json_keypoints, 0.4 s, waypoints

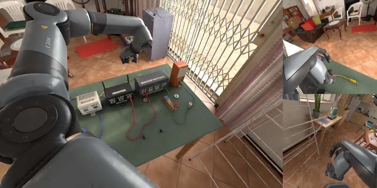R 415 -268 284, 28 -2 -96, -40 -91 -9, 7, tips 17 30 107, 25 63 109, 6 44 75, -13 40 67. L 594 465 166, 27 6 -96, 35 -94 4, 11, tips 17 -27 108, 26 -66 109, 6 -44 75, -13 -40 67. Base. Head 35 50. Camera 114 44 614, 53 37 -77, 57 -82 0
{"right": {"points": [382.0, -265.5, 398.9, 420.6, -255.7, 284.9, 409.7, -280.5, 282.4], "thumb": [17.0, 29.7, 107.2], "index": [25.4, 62.9, 109.3], "middle": [5.6, 43.9, 74.9], "ring": [-13.1, 39.9, 66.5]}, "left": {"points": [561.9, 457.5, 281.2, 599.8, 449.9, 166.5, 588.8, 479.2, 165.2], "thumb": [17.1, -27.0, 107.9], "index": [25.7, -65.8, 109.4], "middle": [5.6, -43.9, 75.0], "ring": [-13.1, -40.4, 66.6]}, "base": [0.0, 0.0, 0.000], "head": [0.611, 0.874]}

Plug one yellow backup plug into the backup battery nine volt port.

{"right": {"points": [381.8, -265.4, 398.9, 420.4, -255.5, 284.9, 409.4, -280.6, 282.3], "thumb": [17.1, 29.2, 107.5], "index": [25.2, 62.7, 108.9], "middle": [5.6, 44.0, 74.8], "ring": [-13.3, 40.1, 66.3]}, "left": {"points": [609.0, 464.6, 141.5, 644.2, 447.8, 26.9, 641.8, 478.9, 25.9], "thumb": [17.0, -26.5, 108.0], "index": [25.6, -66.4, 109.7], "middle": [5.6, -44.0, 75.4], "ring": [-13.2, -40.4, 66.4]}}
